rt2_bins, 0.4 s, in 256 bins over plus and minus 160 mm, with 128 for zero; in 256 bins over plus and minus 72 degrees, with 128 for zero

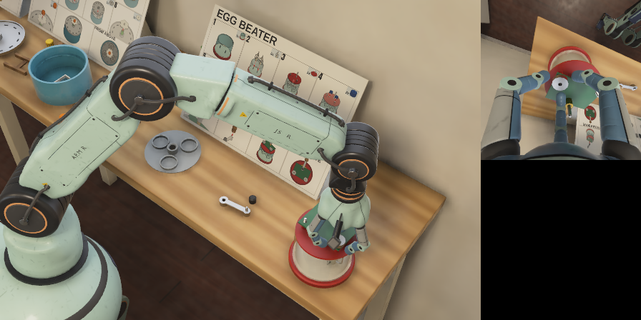R 286 -474 144, 0 0 -100, 16 99 0, 40, tips 0 -28 147, 24 14 147, -24 14 146. Base. Camera -356 -758 1170, 50 41 -76, 63 -78 0

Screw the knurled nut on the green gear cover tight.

0 128 128 128 128 129 170 182 128 128 128 128 128 128 128 128 128 128 128 128
